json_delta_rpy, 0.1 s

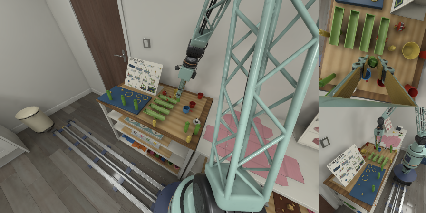R 649 -196 160, 11 11 -99, 69 -72 0, 26. Base. Head -20 43. Camera 58 182 666, 69 -25 -68, -34 -94 0

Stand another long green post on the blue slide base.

{"arm": {"position": {"x": 11.3, "y": 20.5, "z": -0.1}, "rotation": {"roll": 0.1, "pitch": -0.2, "yaw": 0.6}, "grip": 0.12}}
